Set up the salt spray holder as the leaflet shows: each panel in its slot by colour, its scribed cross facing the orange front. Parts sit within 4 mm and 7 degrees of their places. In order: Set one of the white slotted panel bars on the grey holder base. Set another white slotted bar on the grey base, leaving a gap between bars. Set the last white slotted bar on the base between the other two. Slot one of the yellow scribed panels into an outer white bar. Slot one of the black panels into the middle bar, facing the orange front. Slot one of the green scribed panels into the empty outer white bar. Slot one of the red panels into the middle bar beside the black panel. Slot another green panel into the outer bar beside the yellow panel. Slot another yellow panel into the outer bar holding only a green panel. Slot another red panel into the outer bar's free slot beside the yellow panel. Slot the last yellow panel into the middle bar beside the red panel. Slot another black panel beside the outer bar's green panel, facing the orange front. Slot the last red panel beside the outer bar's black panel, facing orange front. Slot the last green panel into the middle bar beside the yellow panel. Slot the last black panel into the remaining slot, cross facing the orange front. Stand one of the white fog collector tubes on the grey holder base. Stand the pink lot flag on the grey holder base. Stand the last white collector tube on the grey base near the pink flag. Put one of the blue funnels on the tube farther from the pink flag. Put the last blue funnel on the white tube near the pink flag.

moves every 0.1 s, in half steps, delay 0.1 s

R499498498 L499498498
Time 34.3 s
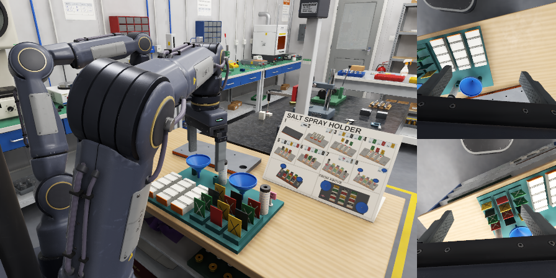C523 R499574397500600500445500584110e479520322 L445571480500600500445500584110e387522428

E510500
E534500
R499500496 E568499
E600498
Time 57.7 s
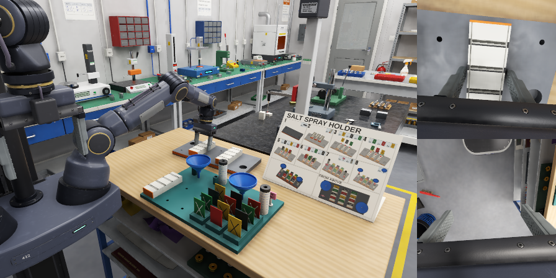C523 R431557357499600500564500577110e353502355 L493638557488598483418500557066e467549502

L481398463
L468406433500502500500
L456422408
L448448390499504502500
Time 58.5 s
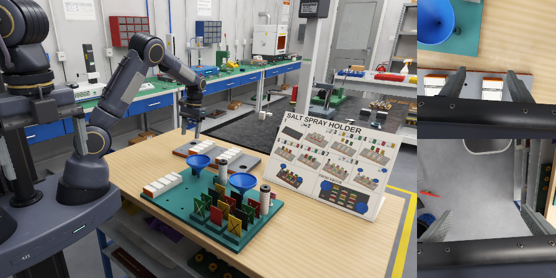C523 R431557357499600500564500577110e353502355 L479613526488598484420500560066e448515480

L445504379
L445510382497504501500
L447518387
L449530396500502500500
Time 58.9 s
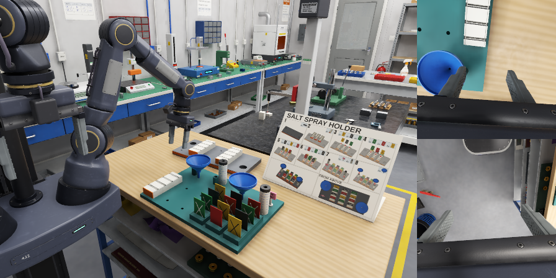C523 R431557357499600500564500577110e353502355 L466614499487598484421500562066e424504475

L454542405500502500500
L464556424
L472568442498502499500
L483566464
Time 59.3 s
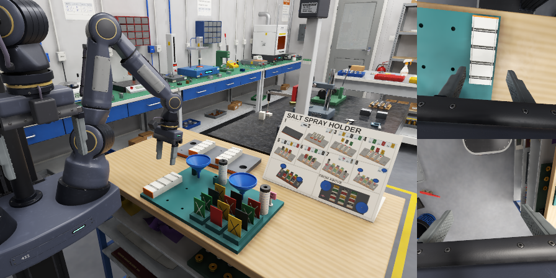C523 R431556357500600500564500577110e353502355 L459622482487598484422500563066e421503475

L491550484
L496526498500500500500
hold
hold
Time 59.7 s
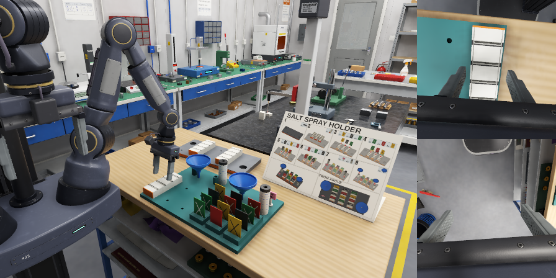C523 R431557357500600500564500577110e353502355 L456634477487598484422500563066e431506474

hold
L498516499
L499532497
L499538497
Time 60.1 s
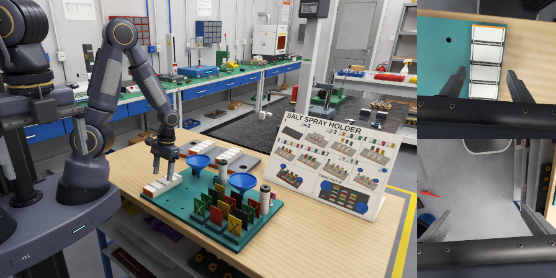C523 R431556357500600500564500577110e353502355 L457635477487598484422500563066e433506474

L498534499
L498524499
L498514499500500500460
L497506501500500500460
